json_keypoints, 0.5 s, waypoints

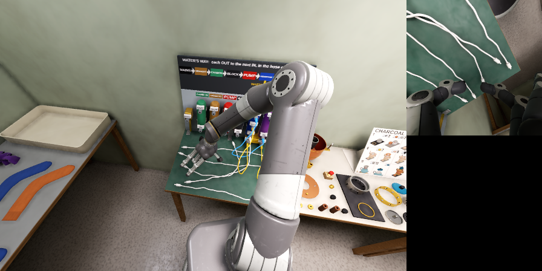R 533 77 923, 8 20 -98, -51 85 13, 27, tips 0 -28 158, 30 124 157, 0 22 160, -30 122 160. Base. Head -8 48. Camera 18 146 1712, 66 -9 -74, -14 -99 0
{"arm": {"points": [523.4, 53.3, 1040.5, 545.4, 57.0, 920.3, 521.4, 97.0, 926.3], "thumb": [0.0, -27.9, 157.6], "index": [30.3, 124.2, 157.3], "middle": [0.0, 22.5, 160.2], "ring": [-30.3, 121.8, 159.6]}, "base": [0.0, 0.0, 0.000], "head": [-0.141, 0.838]}

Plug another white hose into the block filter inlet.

{"arm": {"points": [590.2, 156.1, 962.1, 610.1, 166.7, 842.2, 575.7, 193.3, 846.9], "thumb": [0.0, -24.8, 157.4], "index": [30.3, 125.0, 157.0], "middle": [0.0, 22.3, 160.1], "ring": [-30.3, 124.5, 156.9]}, "base": [0.0, 0.0, 0.001]}
